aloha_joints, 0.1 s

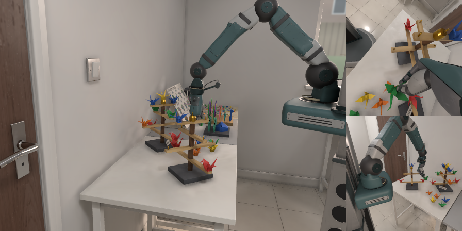R joints -27 38 103 37 -78, 500 189 196, 18 -57 -80, -19 78 -60, 0, tips 15 36 125, 16 53 126, 7 44 69. Torso joints 715. Base. Camera -158 1197 506, 61 -76 -23, -77 -64 3
[-0.468, 0.664, 1.796, 0.644, -1.363, 0.00, 0.015, 0.036, 0.125, 0.016, 0.053, 0.126, 0.007, 0.044, 0.069, 0.715, 0.000, 0.000, 0.000]

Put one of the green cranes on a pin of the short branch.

[-0.539, 0.703, 1.630, 0.759, -1.021, 0.00, 0.015, 0.041, 0.124, 0.016, 0.053, 0.125, 0.007, 0.044, 0.069, 0.715, 0.000, 0.000, 0.000]
